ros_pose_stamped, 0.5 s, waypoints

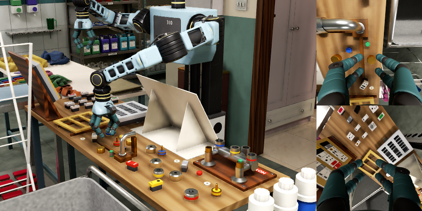R 321 -402 354, 0 0 -100, -71 71 0, 27, tips 19 -22 131, 19 22 131, -19 22 131, -19 -22 131. L 491 89 94, -1 1 -100, 100 -2 -1, 27, tips 19 22 131, 19 -22 131, -19 -22 131, -19 22 131. Base. Camera 1190 1426 684, -55 -77 -31, -81 58 -1
right_pose: {position: {x: 0.3214, y: -0.4019, z: 0.3543}, orientation: {x: 0.384, y: -0.923, z: -0.002, w: 0.001}}
right_gripper: {position: 0.0272}
right_thumb: {thumb_x: 0.0186, thumb_y: -0.0217, thumb_z: 0.1312}
right_index: {index_x: 0.0186, index_y: 0.0217, index_z: 0.1313}
right_middle: {middle_x: -0.0186, middle_y: 0.0217, middle_z: 0.1313}
right_ring: {ring_x: -0.0186, ring_y: -0.0218, ring_z: 0.1313}
left_pose: {position: {x: 0.4906, y: 0.0888, z: 0.0944}, orientation: {x: -0.715, y: -0.700, z: 0.000, w: 0.005}}
left_gripper: {position: 0.0273}
left_thumb: {thumb_x: 0.0186, thumb_y: 0.0219, thumb_z: 0.1309}
left_index: {index_x: 0.0186, index_y: -0.0215, index_z: 0.1310}
left_middle: {middle_x: -0.0186, middle_y: -0.0215, middle_z: 0.1312}
left_ring: {ring_x: -0.0186, ring_y: 0.0217, ring_z: 0.1309}
base: {forward: 0.0000, left: 0.0000, turn_left: 0.000}

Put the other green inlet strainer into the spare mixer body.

right_pose: {position: {x: 0.3209, y: -0.4009, z: 0.3547}, orientation: {x: 0.384, y: -0.923, z: -0.002, w: 0.002}}
right_thumb: {thumb_x: 0.0186, thumb_y: -0.0219, thumb_z: 0.1313}
right_index: {index_x: 0.0186, index_y: 0.0217, index_z: 0.1314}
right_middle: {middle_x: -0.0186, middle_y: 0.0217, middle_z: 0.1314}
right_ring: {ring_x: -0.0186, ring_y: -0.0217, ring_z: 0.1314}
left_pose: {position: {x: 0.4848, y: 0.1015, z: 0.0685}, orientation: {x: -0.707, y: -0.708, z: 0.001, w: 0.000}}
left_gripper: {position: 0.0274}
left_index: {index_x: 0.0186, index_y: -0.0214, index_z: 0.1310}
left_middle: {middle_x: -0.0186, middle_y: -0.0214, middle_z: 0.1311}
left_ring: {ring_x: -0.0186, ring_y: 0.0218, ring_z: 0.1309}
base: {forward: -0.0001, left: 0.0001, turn_left: 0.000}
